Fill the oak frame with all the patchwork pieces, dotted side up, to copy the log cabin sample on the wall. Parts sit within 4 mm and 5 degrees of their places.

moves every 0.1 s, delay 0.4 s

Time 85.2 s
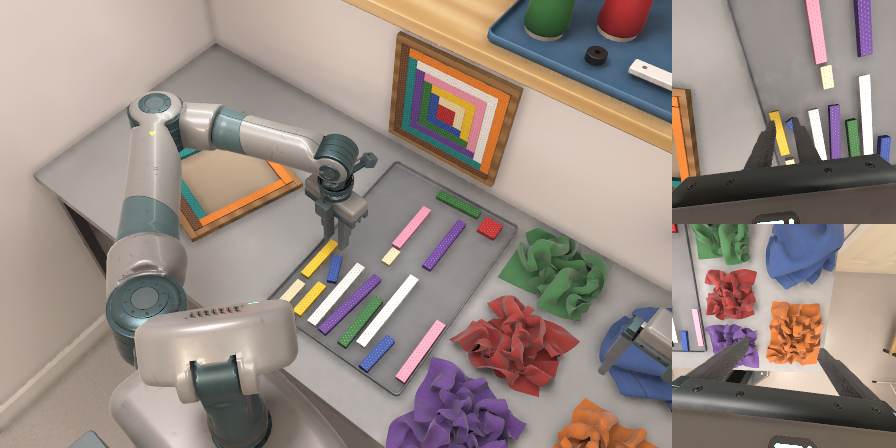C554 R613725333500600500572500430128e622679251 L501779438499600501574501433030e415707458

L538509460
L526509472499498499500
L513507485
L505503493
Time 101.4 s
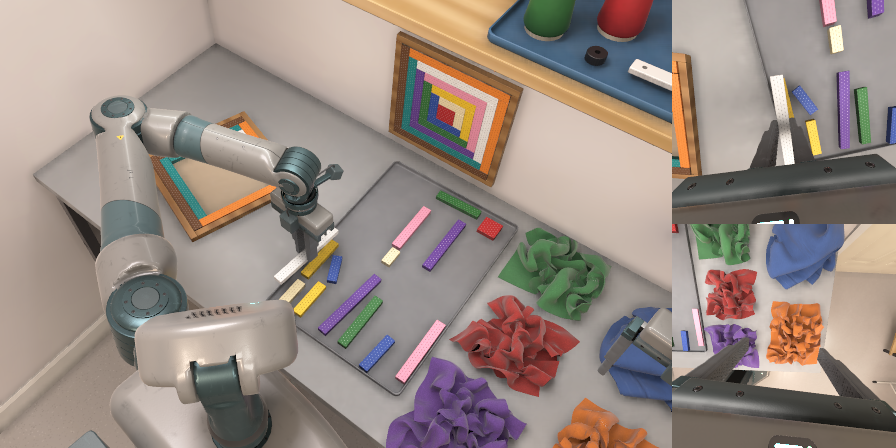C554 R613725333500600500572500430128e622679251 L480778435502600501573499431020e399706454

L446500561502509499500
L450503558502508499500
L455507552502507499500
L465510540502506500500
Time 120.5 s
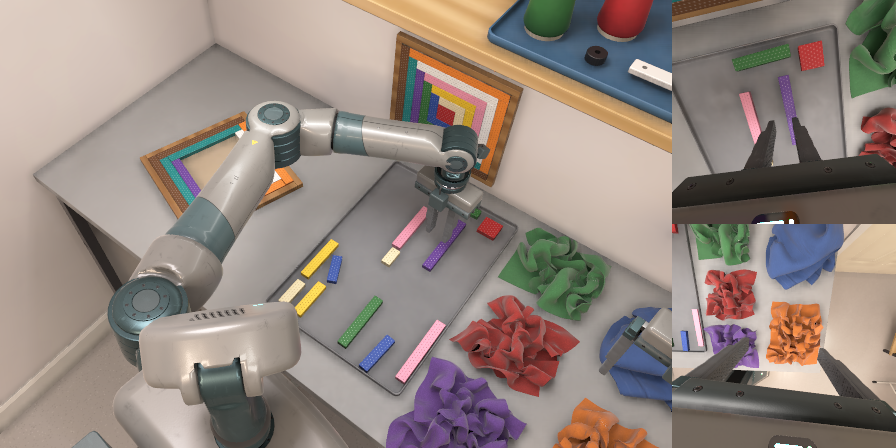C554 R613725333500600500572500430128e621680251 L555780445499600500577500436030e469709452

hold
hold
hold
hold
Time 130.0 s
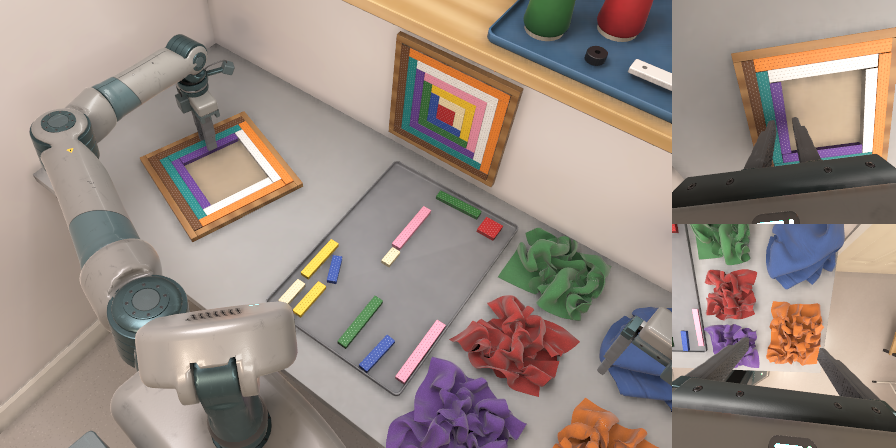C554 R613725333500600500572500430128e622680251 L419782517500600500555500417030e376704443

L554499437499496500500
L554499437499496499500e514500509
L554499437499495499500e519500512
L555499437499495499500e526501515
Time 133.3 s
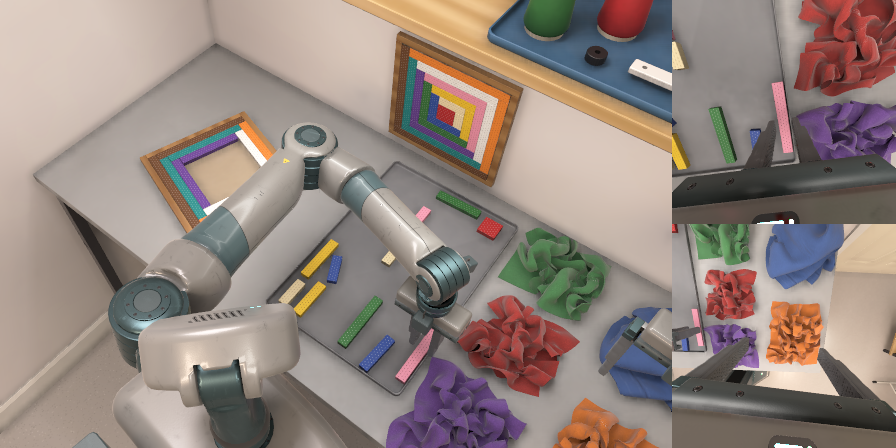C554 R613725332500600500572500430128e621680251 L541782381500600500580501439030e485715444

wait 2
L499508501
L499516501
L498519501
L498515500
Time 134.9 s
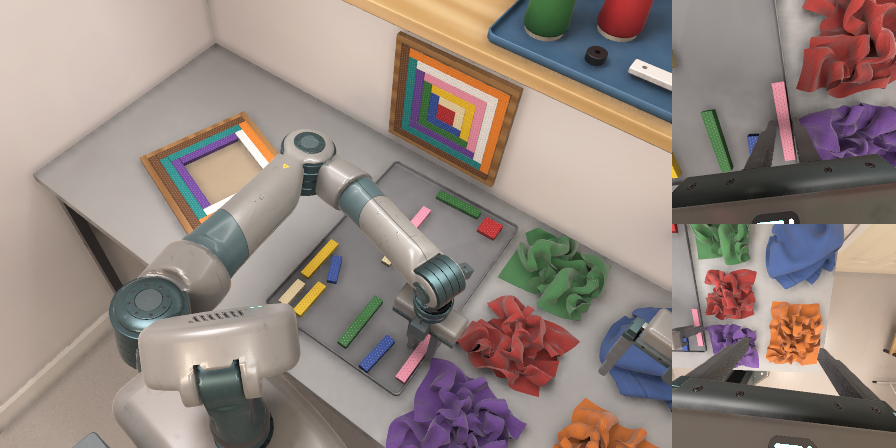C554 R613725332500600500572500430128e622680251 L540789381500600500580500439030e484719444

L499494500
L499483500
L496474504500502499500
L490473511500506499500
L479478525500512499500
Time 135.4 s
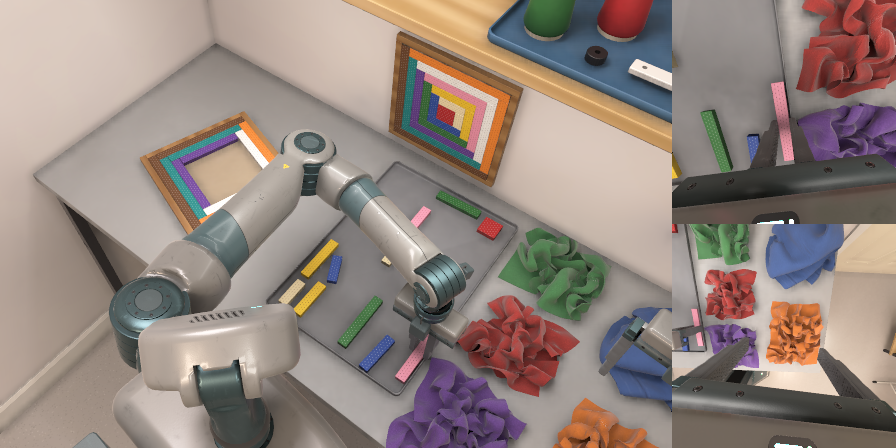C554 R613725332500600500572500430128e622680251 L540789381500600500580500439020e484719444

L468484540500519500500
L459489554501524500500
L453493561501527500500e425488527
L450496565501528499500e417489523
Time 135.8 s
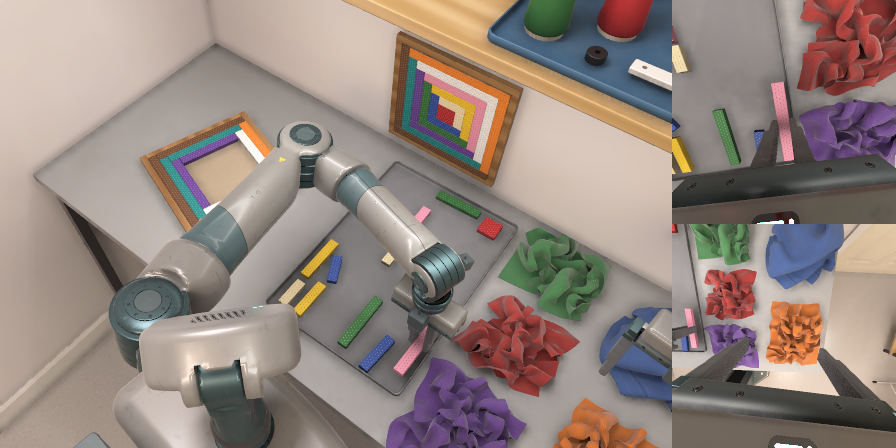C554 R613725332500600500572500430128e621680251 L539781383500600500577500436020e482715446

L449497566501528499500e413491518
L449499566501528499500e412492512
L449499566501528499500
L449499566501528499500
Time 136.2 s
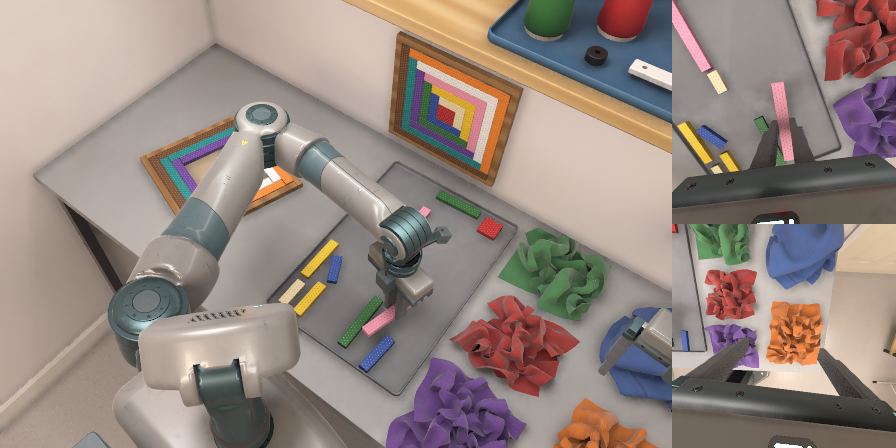C554 R613725333500600500572500430128e622680251 L525778401501600501557500418020e463711454

L449499566501528499500
L449500565501529499500
L450500565501529499500
L450499565501529499500e441493485
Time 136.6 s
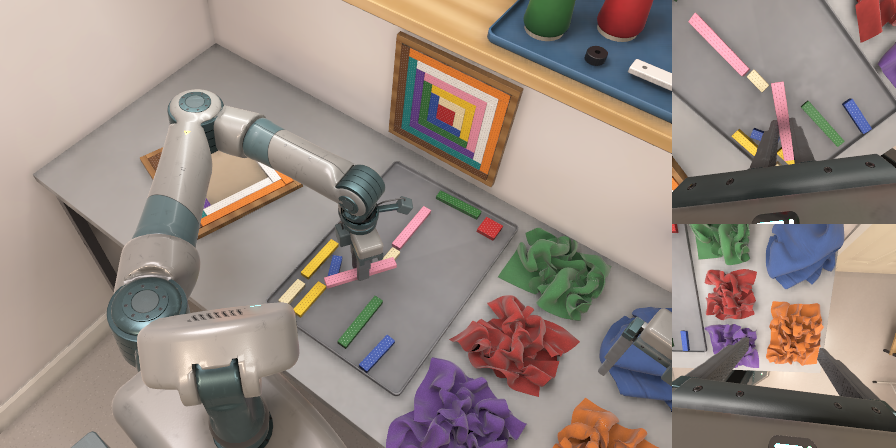C554 R613725332500600500572500430128e621680251 L511778421503600500531499405020e433708459

L450499566501528499500
L450499566501528499500
L449500565501528499500
L449499565501528499500
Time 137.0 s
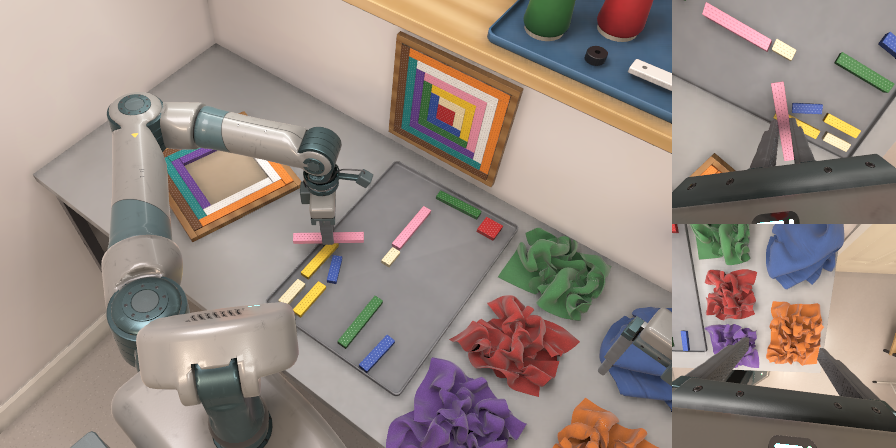C554 R613725333500600500572500430128e622680251 L492778446505600499494499400020e407706456

L449499565501528499500
L450498565500529499500
L450499564500529500500
L451501562500528500500
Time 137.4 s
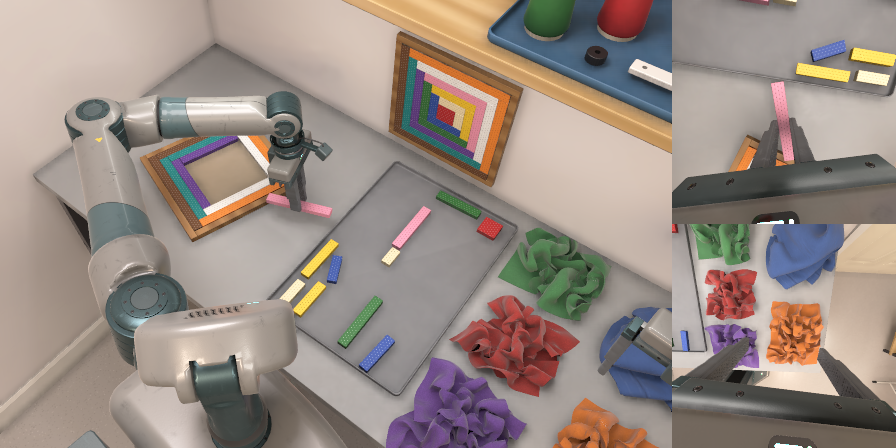C554 R613725333500600500572500430128e622679251 L477778465505600497466499406020e390704451

L455505558501526500500
L462509549501522499500
L472512536501516500500
L483510522501510500500e508502504
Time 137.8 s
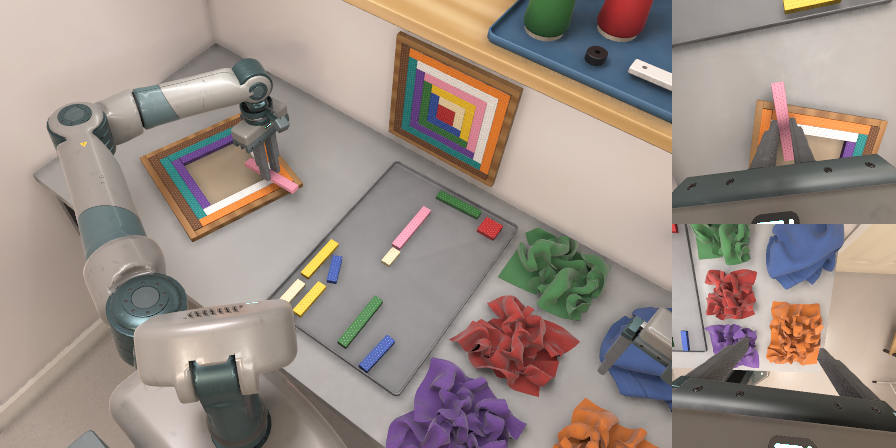C554 R613725333500600500572500430128e622679251 L460778488506600494437499422020e383704447

L492506510e506500503
Le503497502
hold
hold
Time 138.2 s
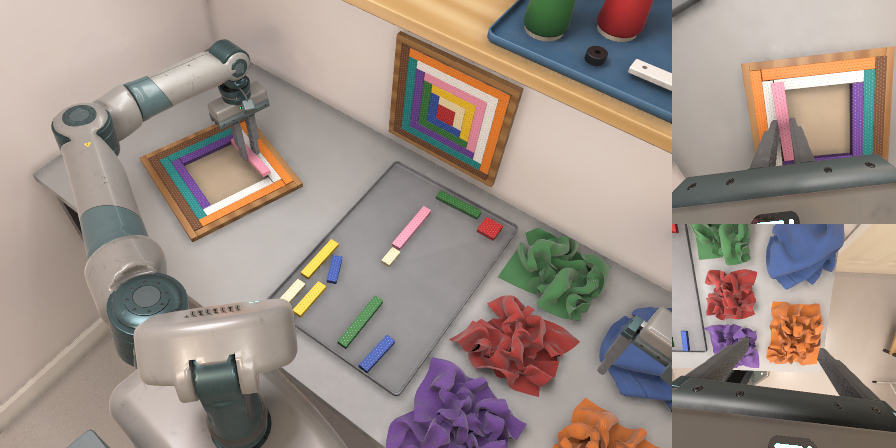C554 R613725333500600500572500430128e622679251 L445781506505600492418500443020e384705448

hold
hold
hold
hold
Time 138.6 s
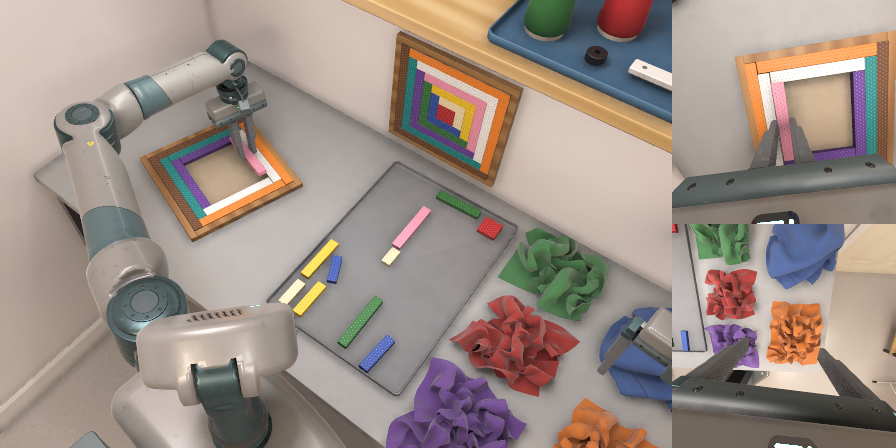C554 R613725333500600500572500430128e622680251 L444782508505600493416500445020e385705449

L501498498
L502498497
hold
hold
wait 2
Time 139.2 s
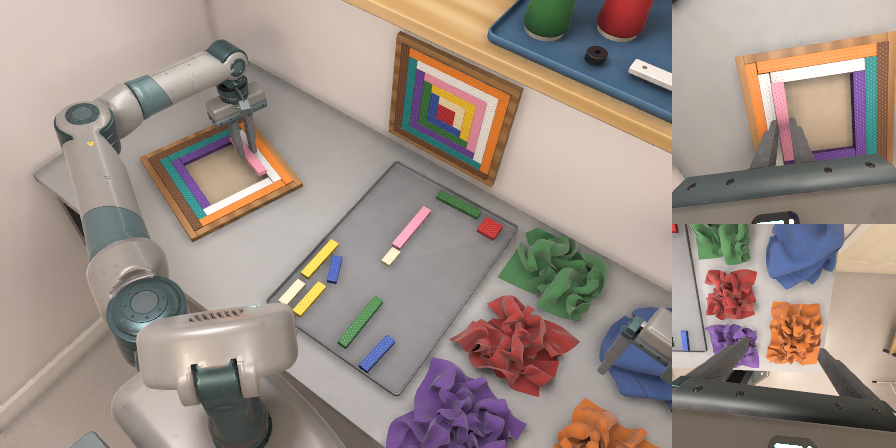C554 R613725333500600500572500430128e621680251 L444782508505600493417500445020e385705449

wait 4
L499506500
L499512500
L498512501
L498507502501500500500
L499502502502500501500
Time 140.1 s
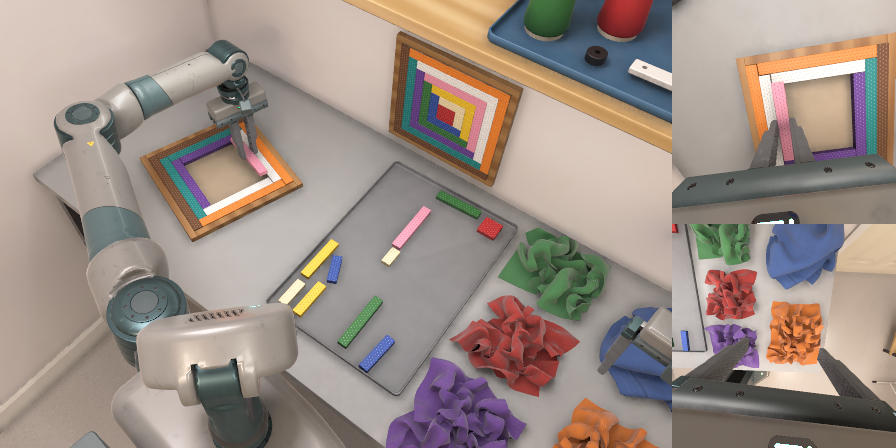C554 R613725333500600500572500430128e621680251 L444782508505600493416500445020e385705449

L499500500503500502500
L499502499505500503500
L500503499506500504500
L502503499505500503500
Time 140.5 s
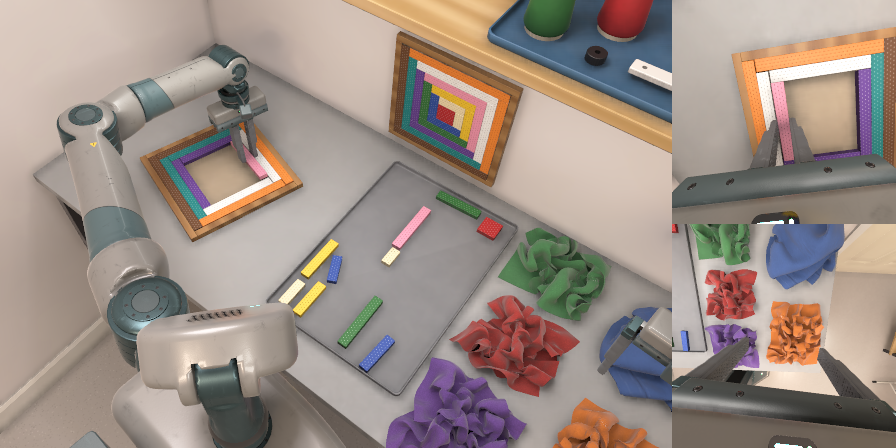C554 R613725333500600500572500430128e621680251 L444786509504600493416500445020e386706449

L503501500
L503499500
hold
hold
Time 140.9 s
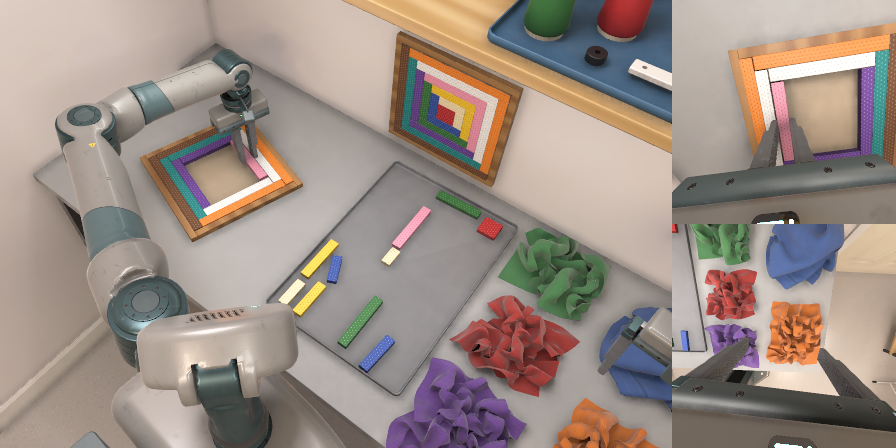C554 R613725333500600500572500430128e621680251 L444787509501600499416500445020e385706448

hold
L501499499500500500510
hold
hold
hold
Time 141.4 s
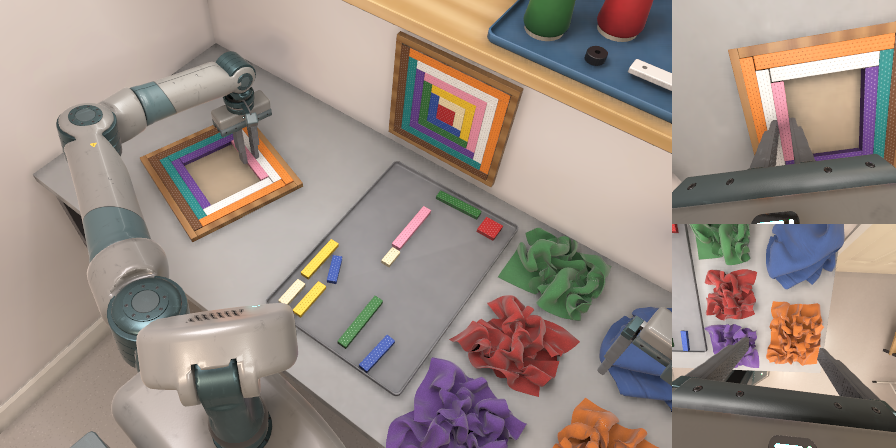C554 R613725333500600500572500430128e621680251 L444788509500600500416500445020e385706449

L500493498
L499484498
L504478496500497500500
L511478493500492500500
L525483485500483500500
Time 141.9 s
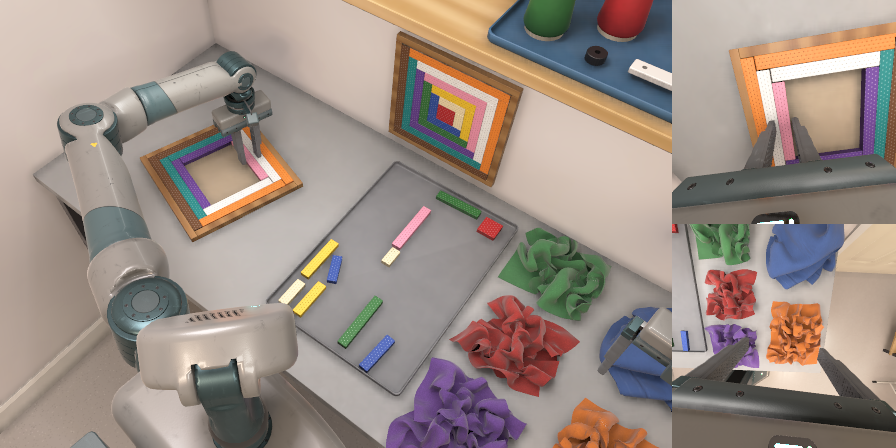C554 R613725333500600500572500430128e621680251 L445788509500600500416500445030e386706449

L541488477500474500500
L555491469500467500500
L563494465500463500500
L566496462500462500500e537499514
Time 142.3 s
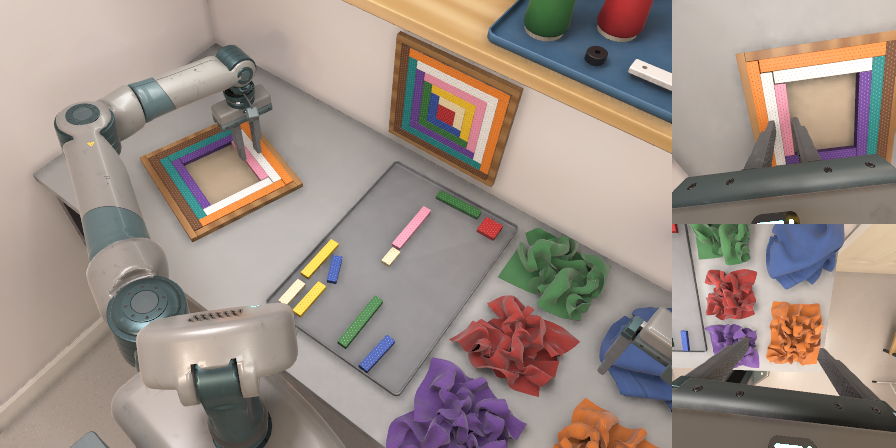C554 R613725333500600500572500430128e621680251 L446782508500600500418500443030e385705449

L567498462500462500500
L568498462500462500500
L568499462500462500500
L568499462500461499500
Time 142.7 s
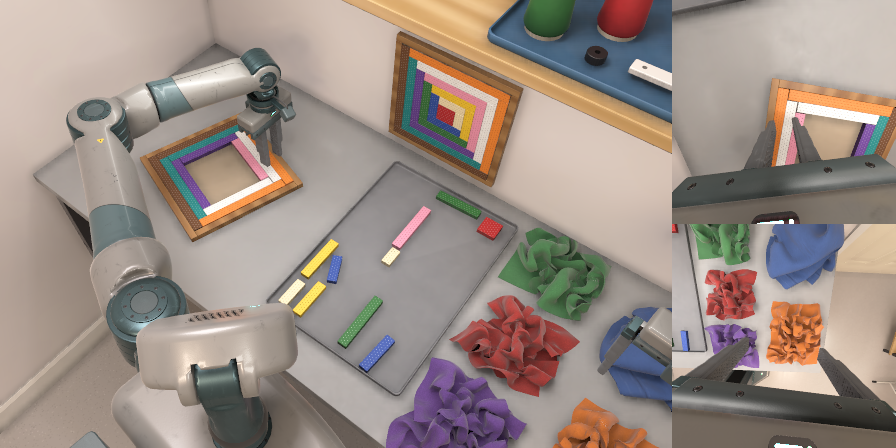C554 R613725333500600500572500430128e621680251 L462779500500600500442500419030e392705451

L568499461500461499500
L567499462500461499500e559501508
L567499461499462499500
L567498462499462499500
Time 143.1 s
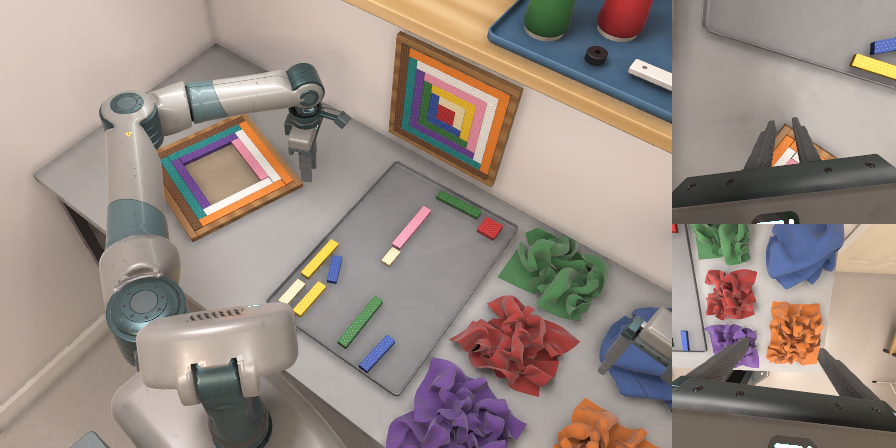C554 R613725333500600500572500430128e622680251 L485779487499600501483500401030e406705456

L568498462500462499500
L565500463500463500500
L561504466500465500500
L550507471500470500500
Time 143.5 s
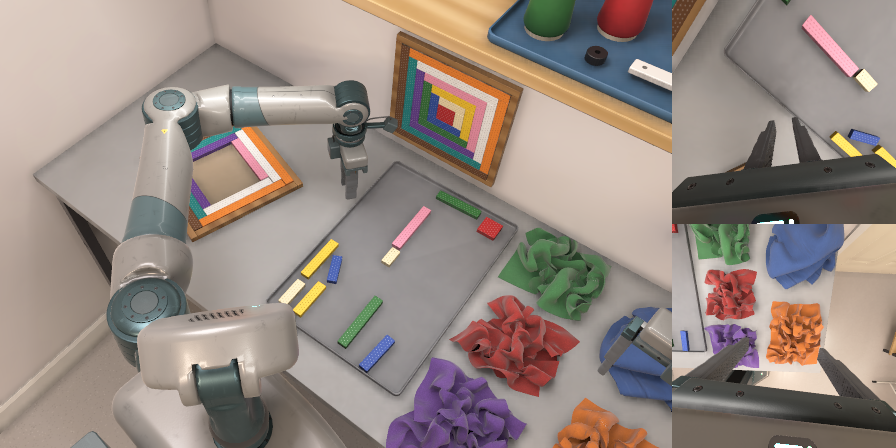C554 R613725333500600500572500430128e621680251 L508779475500600501528501404030e424706459

L538509478500478499500e540507492
L523508486500487499500e526505494
Le512501497
hold
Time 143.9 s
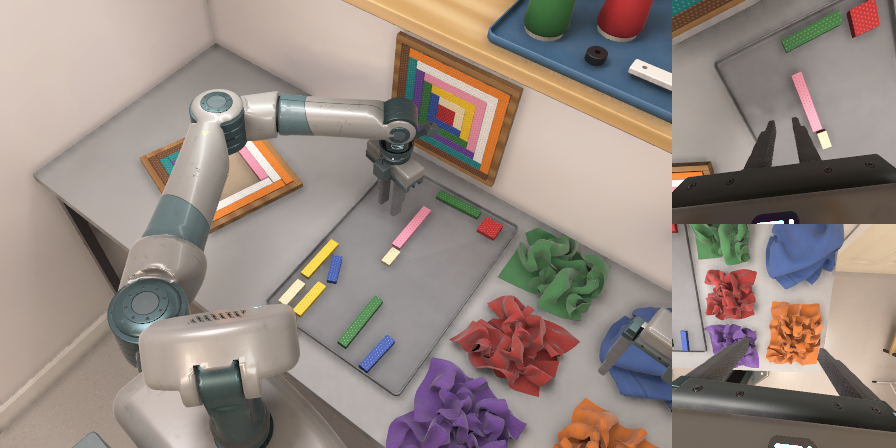C554 R613725333500600500572500430128e621680251 L528779464499600500562501421030e446707458

hold
L499499500
hold
hold
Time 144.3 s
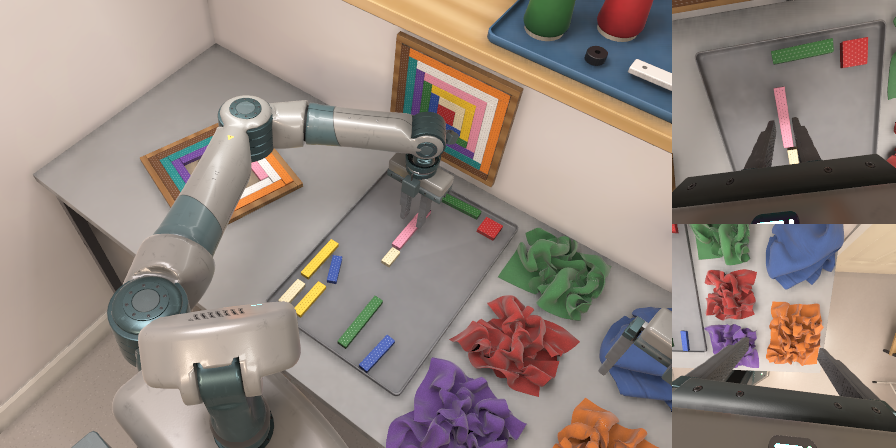C554 R613725332500600500572500430128e622680251 L541782457499600500580500439030e456709456

hold
L498500500
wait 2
L498499500
hold
L499499500
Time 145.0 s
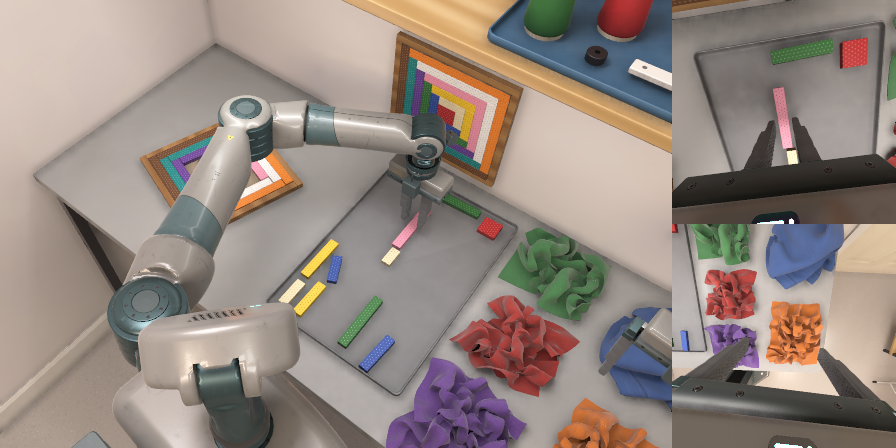C554 R613725332500600500572500430128e621680251 L541782457500600500580500439030e456709456

hold
L499500500
L499508500
L499516500
L499519500
L500515500
hold
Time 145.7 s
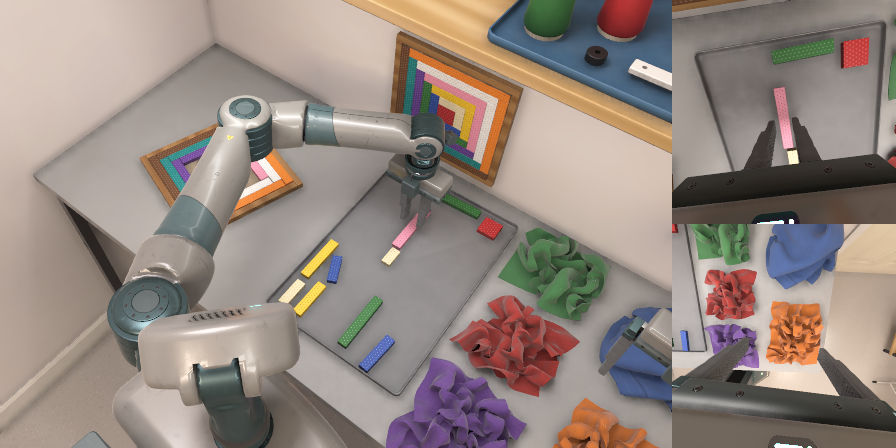C554 R613725332500600500572500430128e622680251 L541783457500600500580500439030e456709456

L499503499
hold
hold
L499499500500500500469
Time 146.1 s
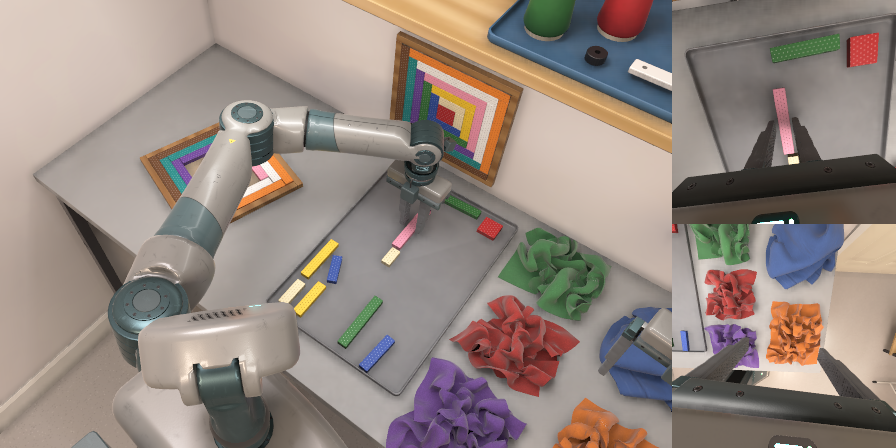C554 R613725333500600500572500430128e622680251 L541788457500600500580500439030e456712456

hold
hold
hold
L499493499
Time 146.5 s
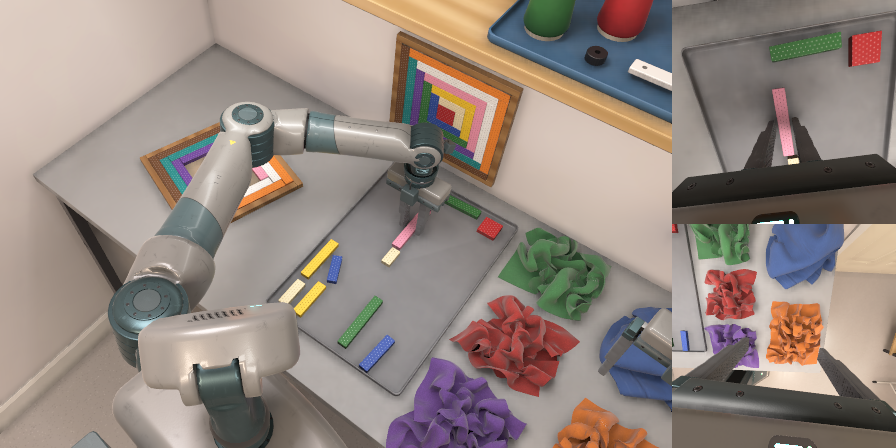C554 R613725332500600500572500430128e621680251 L541789457500600500580500439030e456713456

L499482499
L495474501
L486473503500501499500
L472479507501503499500
L455484512501505499500
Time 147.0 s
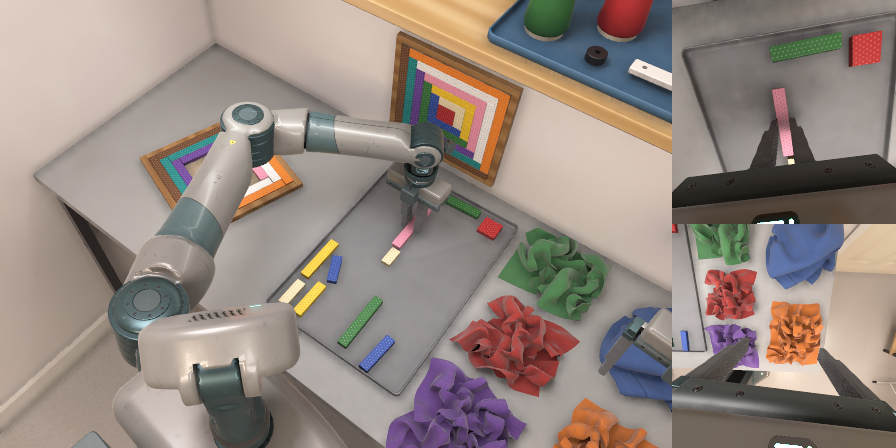C554 R613725332500600500572500430128e621680251 L541789457500600500579500439020e456712456

L440489516501506499500e442493507
L430492518501506499500e432494505
L426496519501507499500e428495501
L425499518501507500500e428498497
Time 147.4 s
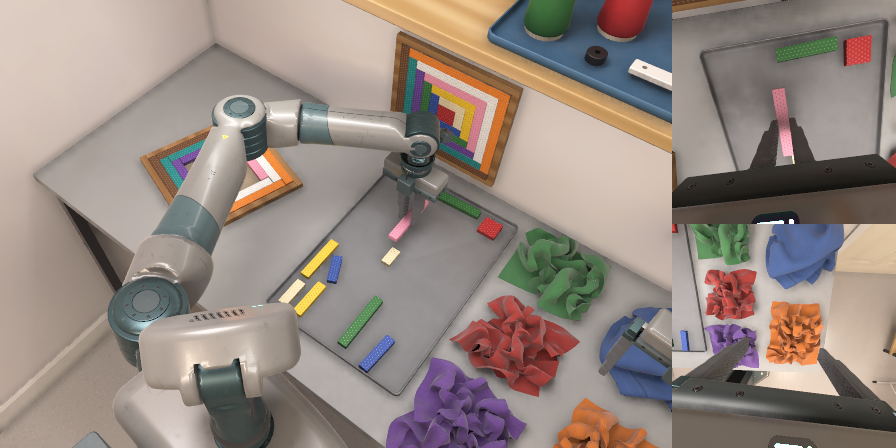C554 R613725332500600500572500430128e621680251 L537781458501600501579500438020e451709457

L427499519501507500500e429498493
L427499519501507500500e430498489
L427499519501507499500e431496485
L426499519501506499500
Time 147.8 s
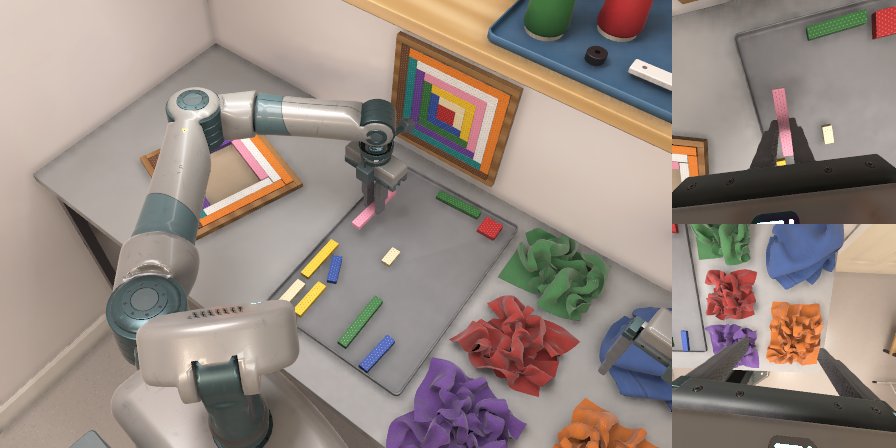C554 R613725333500600500572500430128e622679251 L516778464502600502574500433020e429706459

L426499519501506499500
L426499519501506499500
L427499518501507499500
L427499518501507499500
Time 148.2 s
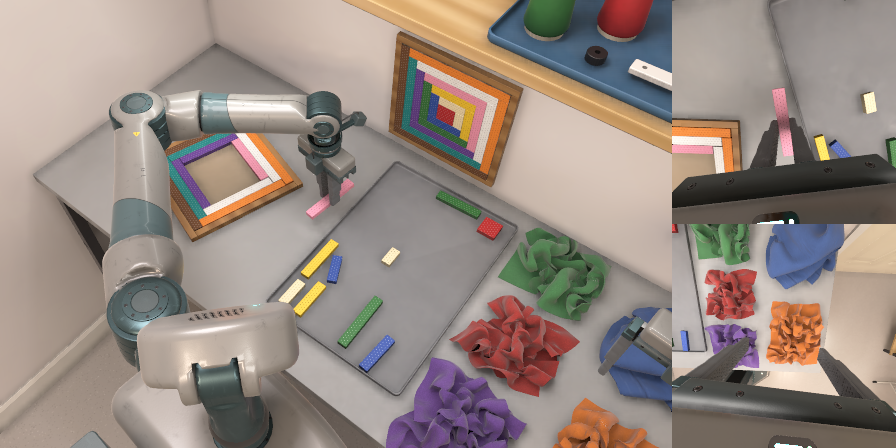C554 R613725333500600500572500430128e622680251 L491778470504600504568500427020e405705456

L429501518501507499500
L433505517501506500500
L445509514501505500500
L459511510501503500500
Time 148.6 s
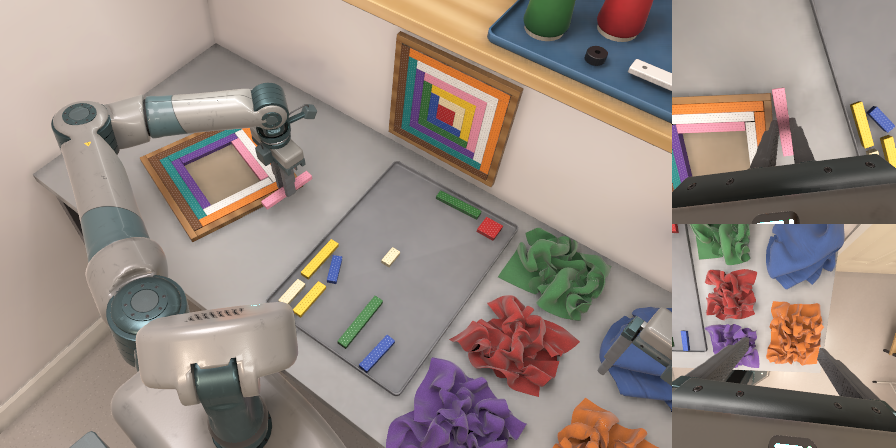C554 R613725333500600500572500430128e622680251 L470778476505600504563500423020e382704447

L474510506501502500500
hold
hold
L499499499
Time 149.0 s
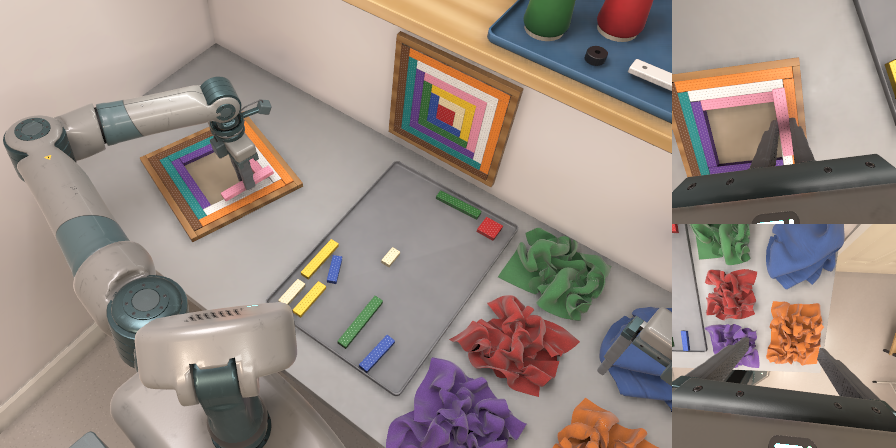C554 R613725333500600500572500430128e622680251 L444780483507600504556500417020e366703437

hold
hold
hold
L500499499
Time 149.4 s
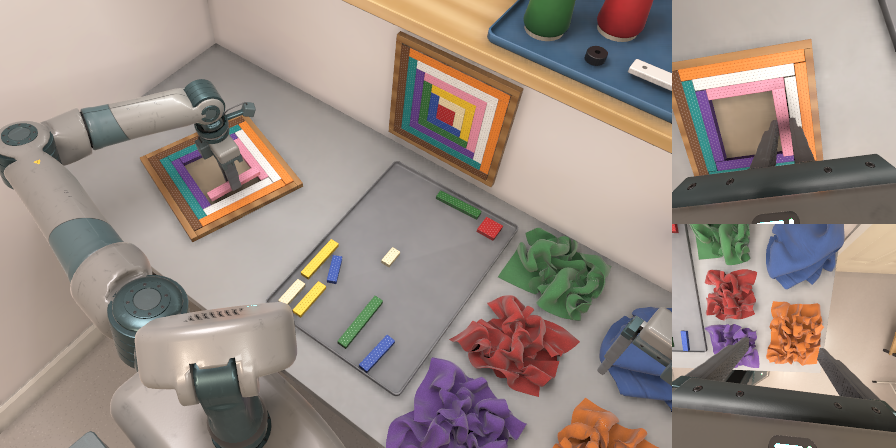C554 R613725333500600500572500430128e622680251 L437782485507600505555500416020e362703434

L501499498
hold
hold
hold
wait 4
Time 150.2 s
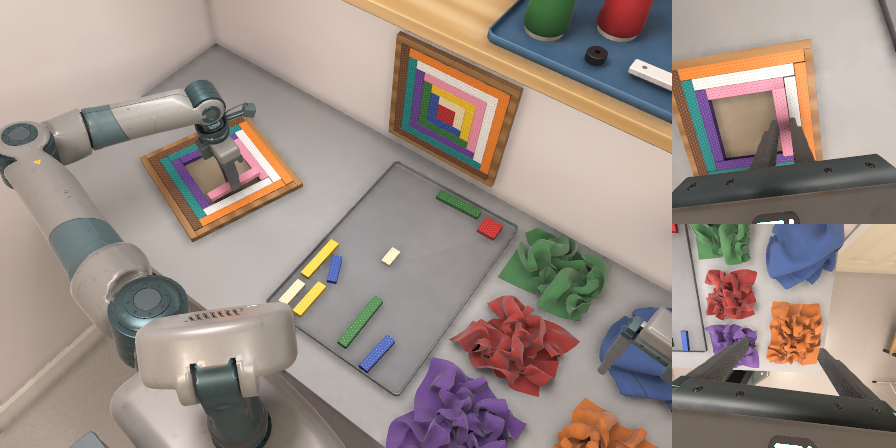C554 R613725333500600500572500430128e622680251 L438783484507600505555500416020e362703434

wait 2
L499506499500500499500
L497512500
L496512499
L496506498
L497501498500500501500
L498500498499500503500
L499502499497500505500
L500504499495500507500
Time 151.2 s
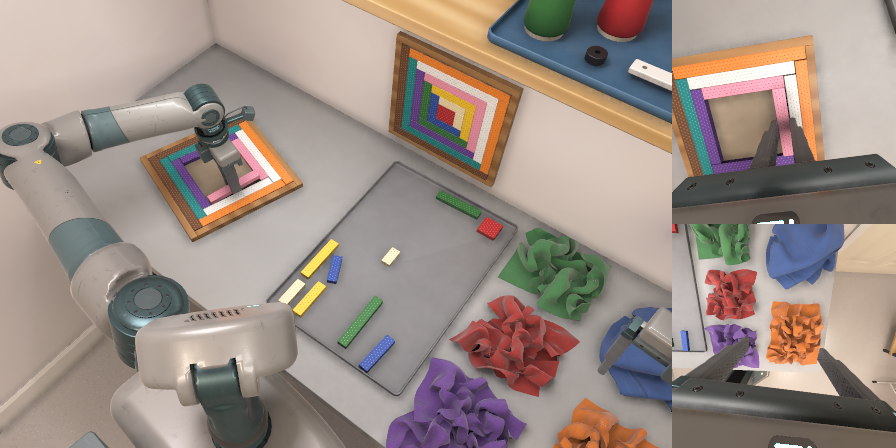C554 R613725333500600500572500430128e622680251 L437786485508600505555500416020e362703434

L501503498496500506500
L502501496
L502499496
hold
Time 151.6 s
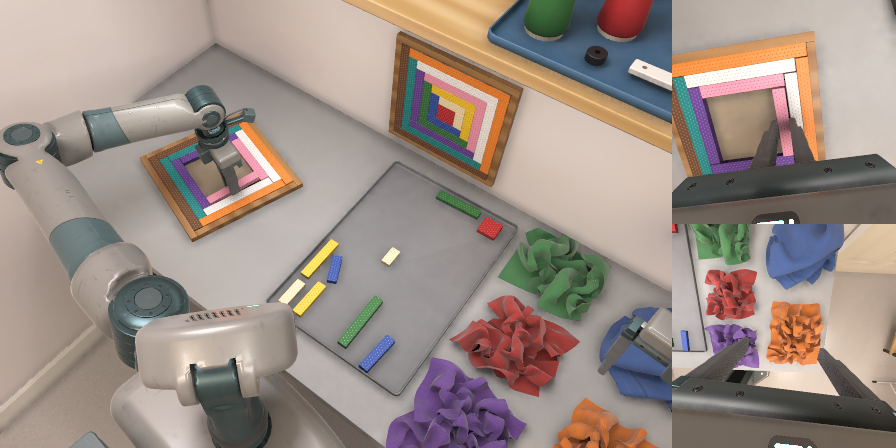C554 R613725333500600500572500430128e622680251 L436787484506600504555500416020e363703435

hold
hold
L500499499500500500510
hold
